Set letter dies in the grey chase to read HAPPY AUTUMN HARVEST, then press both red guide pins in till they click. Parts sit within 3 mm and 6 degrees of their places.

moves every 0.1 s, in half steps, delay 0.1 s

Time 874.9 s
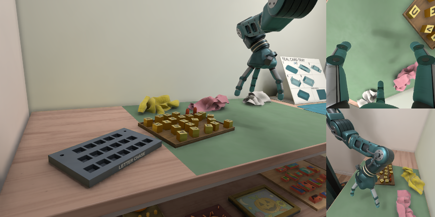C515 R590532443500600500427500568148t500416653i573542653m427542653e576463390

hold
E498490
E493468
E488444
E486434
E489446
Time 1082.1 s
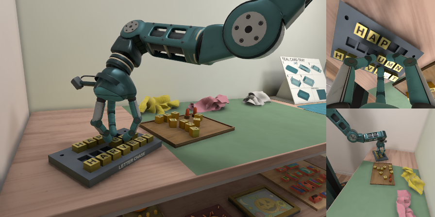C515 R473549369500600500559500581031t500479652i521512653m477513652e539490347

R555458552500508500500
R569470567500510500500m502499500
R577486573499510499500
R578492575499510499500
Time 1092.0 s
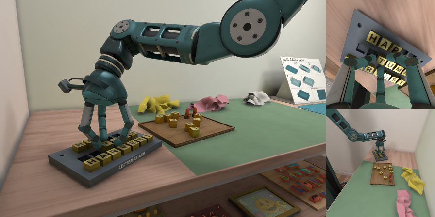C515 R469550362500600500558500581034t500478652i523513653m476514652e537489345

R551458562500528500500
R561472577500534500500
R571486584500536500500i499499500m502499500
R571492584500536500500
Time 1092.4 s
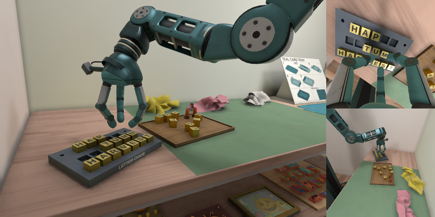C515 R478542374499600500572500569034t500476652i522513653m478513653e544492347

R571496584499538499500
R569500586500538497500
R569504586501538499500
R568506584501536499500
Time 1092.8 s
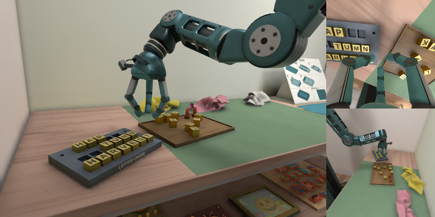C515 R493541391500600499588501548033t500476652i522513653m479512653e551493351

R567512580500534500500
R561516574500532500500
R548524559501526499500
R533526543501520499500
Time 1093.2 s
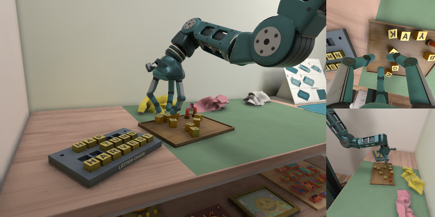C515 R506543408499600499597501524033t500476652i522513653m479512653e557493356

R519524524
R507518510503504500500
R501512501
hold
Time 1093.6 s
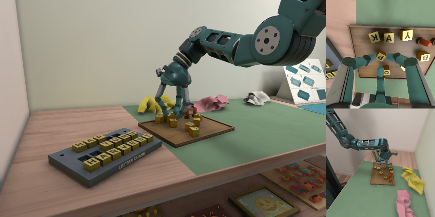C515 R511548414500600500599501515033t500476652i522513653m479512653e558492358

R500502500500500500500
hold
hold
hold
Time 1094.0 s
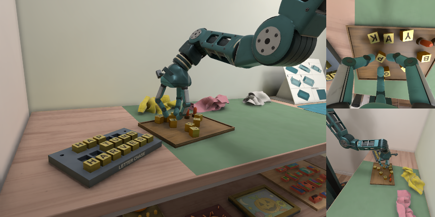C515 R511549414500600500599500515033t500476652i522513653m479512653e558492358

R500506500
R500514500
R500518500
R500518500
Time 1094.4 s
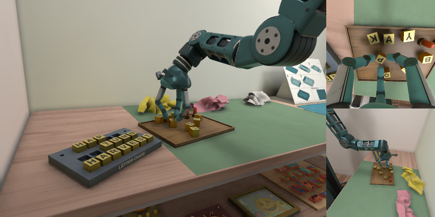C515 R511550414500600500599500515033t500476652i522513653m479512653e558492358

R500514500
R500510500
R500506500
hold
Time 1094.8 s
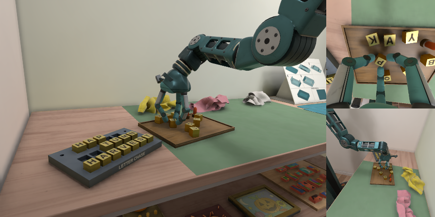C515 R511553414500600500599500515033t500476652i522513653m479512653e558492358

hold
R500500500499500499500t500502500i497498500m503499500
Rt500504500i495497500m504497500
hold
Rt500504501i495497500m505497500
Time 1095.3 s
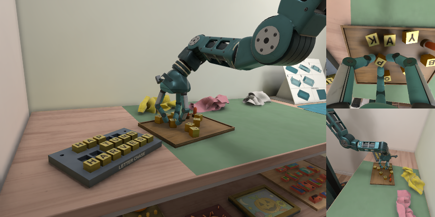C515 R511553414500600500599500515029t500477652i520511653m480511653e558492358

Rt500504500i499499499m500500499
Rt500505500m500500499
Rt500502499i494497498m505497498
Rt500504498i490494496m511494496
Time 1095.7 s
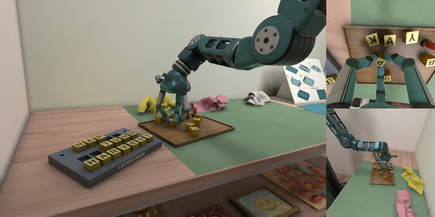C515 R511553414500600500599500515024t500482653i518511653m481511653e558492358

Rt500506497i486492494m515492494
Rt500507496
hold
Rt500506497i487493494m513493494
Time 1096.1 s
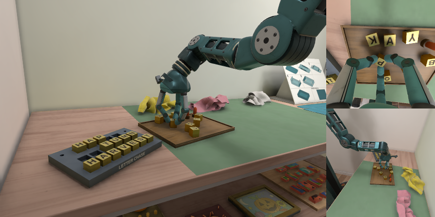C515 R511553414500600500599500515021t500483652i517510653m483510653e558492358

Ri487494494m513493494
Ri487494494m513493494
Rt500505498i487494494m513494494
R500498500i487494494m513494494
R500482500i487494494m513494494
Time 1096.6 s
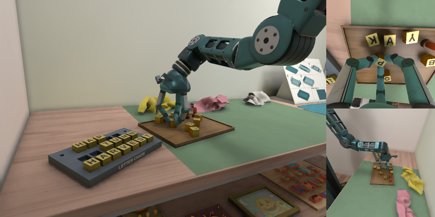C515 R511553414500600500599500515021t500483651i517510653m483510653e558492358

R499464499501498501500i487494494m513494494
R497454497503490503500i487494494m513494494
R495454494504480502500i487494494m513494494
R492464494506470503500i486495494m513494494
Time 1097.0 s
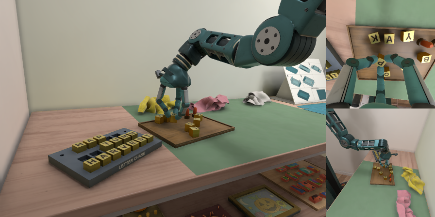C515 R511548414499600500598501518021t500483651i517510653m483510653e558492358

R489476491507464505500i486495494m514494494
R488486489508462503500i486495494m514494494
R488488489510462505500i486495494m514494494
R486488488510462505500i486495494m514494494
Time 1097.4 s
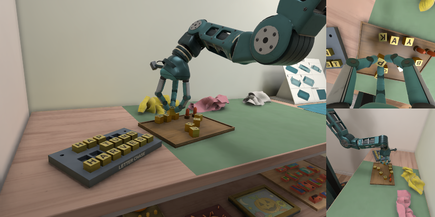C515 R509542412496600505591501540021t500483651i517510653m483510653e557492358

R488490487508462503500i486495494m514494494
R487492485511462503500i486495494m514495494
R486492488512462505500i486495494m514495494
R485494486514464504500i486495494m514495494
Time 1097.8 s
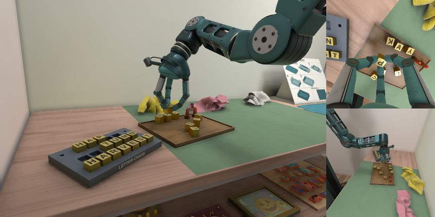C515 R506540410491599511577500564021t500483651i517510653m483510653e556492358

R488494487514464504500i486496494m514495494
R487496485517464504500i486496494m514495494
R488496487518466505500i486496494m514495494
R485496486517466504500i486496494m514495494
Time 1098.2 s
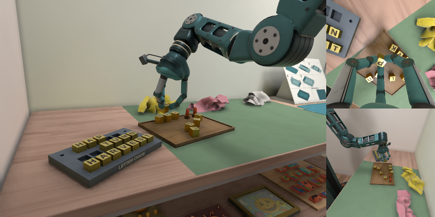C515 R503539408484597518558494581021t500483651i517510653m483510653e556493356

R485496486517464504500t500505498i486496494m514495494
R485496486518464502500i486496493m514495493
R488498487520466501500i486496493m514495493
R488498487521468502500i486496493m515495493
